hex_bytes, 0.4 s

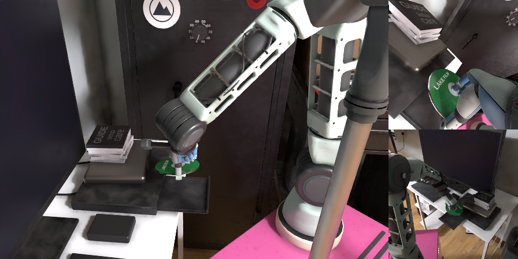R -35 508 666, 0 100 -4, 1 4 100, 21, tips 12 5 93, 16 40 102, 5 36 62, -9 34 56, -18 33 50. Camera 600, 0 50 87, 100 -1 0

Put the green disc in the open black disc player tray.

70D7A49A98397FE7FFEC7800800800800800800800800800800800800800800800
